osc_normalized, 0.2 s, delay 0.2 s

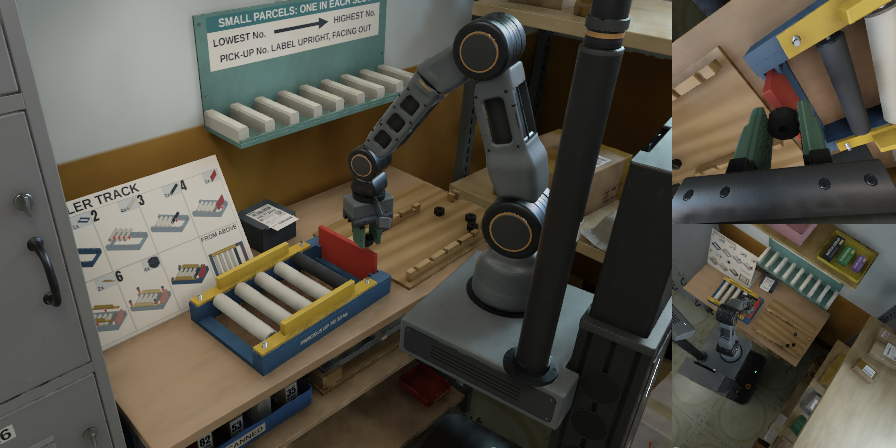R 378 31 138, 1 -1 -100, 43 90 0, 28. Base. Camera -284 970 852, 54 -67 -51, -78 -63 1

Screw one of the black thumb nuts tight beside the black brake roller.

[-0.062, 0.076, -0.116, -0.003, -0.002, 0.221, 0.55, 0.000, 0.000, 0.000]
